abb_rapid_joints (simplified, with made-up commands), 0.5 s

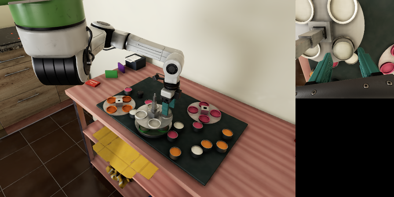R joints -47 84 105 108 -79 -78 15, 729 -50 124, 0 0 -100, 98 21 0, 56. Torso joints 522. Base. Camera 165 -450 684, 58 55 -59, 70 -71 2
MoveAbsJ [-47.4,83.7,104.6,108.0,-79.1,-78.2,15.4], v10, fine, tool0;
g_MoveTo 56.0;
Set_torso [521.6];
Set_base [0.0,0.0,0.0];

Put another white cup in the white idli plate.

MoveAbsJ [-37.0,79.6,105.7,98.0,-77.0,-76.4,14.0], v150, fine, tool0;
Set_torso [520.5];
Set_base [0.1,0.1,0.0];
